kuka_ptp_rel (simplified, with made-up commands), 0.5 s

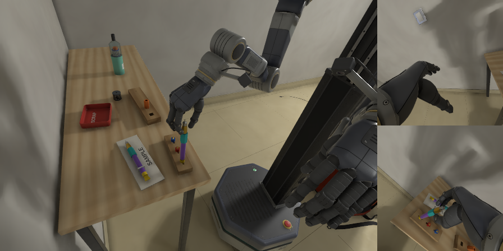R joints -45 32 16 89 -15 -80 7, 512 61 958, 3 1 -100, 94 33 3, 23, tips 15 28 124, 24 66 125, 6 66 125, -10 40 66, -21 40 59. L joints 33 -2 -1 141 9 -87 11, 377 331 1043, 34 -7 -94, -78 -58 -24, 96, tips 15 12 123, 21 -106 124, 4 -106 125, -13 -107 122, -28 -104 102. Torso joints 645. Base. Camera 629 454 1323, -23 -71 -66, -97 25 7

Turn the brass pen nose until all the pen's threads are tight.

R: PTP_REL {A1 16.01, A2 10.50, A3 -1.08, A4 -16.78, A5 36.23, A6 -14.30, A7 -61.39}
R: GRIP(23.0)
L: PTP_REL {A1 0.03, A2 0.27, A3 0.03, A4 0.09, A5 0.06, A6 -0.35, A7 0.02}
SET_torso({t1 -1.0})
